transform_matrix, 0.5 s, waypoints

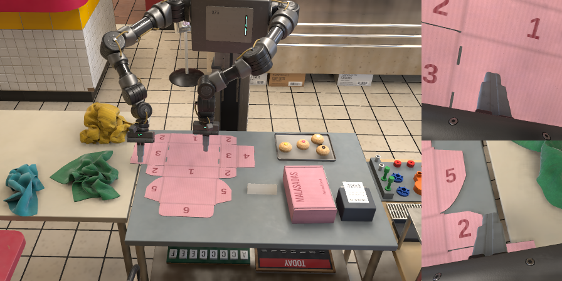R 664 -318 837, 57 5 -82, 8 -100 0, 0. L 554 -52 838, 26 2 -97, 8 -100 0, 0. Camera 2071 164 2092, -78 -10 -62, -13 99 0
right matrix: 0.816 0.080 0.573 0.664 0.065 -0.997 0.046 -0.318 0.575 -0.001 -0.818 0.837; gripper: 0.000
left matrix: 0.963 0.076 0.258 0.554 0.074 -0.997 0.020 -0.052 0.259 0.000 -0.966 0.838; gripper: 0.000

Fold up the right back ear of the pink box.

right matrix: 0.817 0.081 0.571 0.663 0.071 -0.997 0.040 -0.315 0.572 0.008 -0.820 0.801
left matrix: 0.963 0.077 0.256 0.554 0.076 -0.997 0.013 -0.051 0.257 0.007 -0.966 0.805
